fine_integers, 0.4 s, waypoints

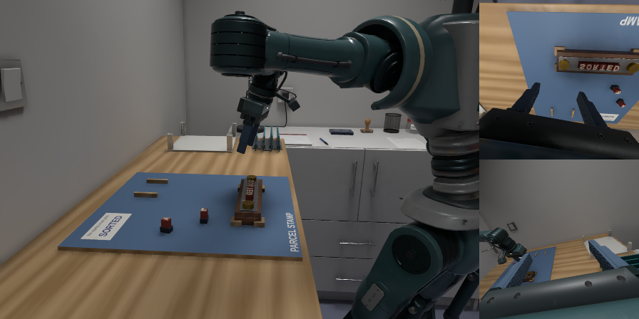R 399 -3 318, 49 87 -7, 87 -49 -4, 110. L 310 369 137, 19 20 -96, -70 72 1, 72. Base. Camera -451 830 363, 83 -48 -29, -50 -87 1
39942,-257,31783,-16512,-9175,-15027,11000,31023,36851,13723,-10861,26729,1614,7178,0,0,0

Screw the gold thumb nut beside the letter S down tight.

39956,-247,31774,-16515,-9175,-15025,11000,31713,37245,15432,-13941,23760,1531,7778,2,-14,0
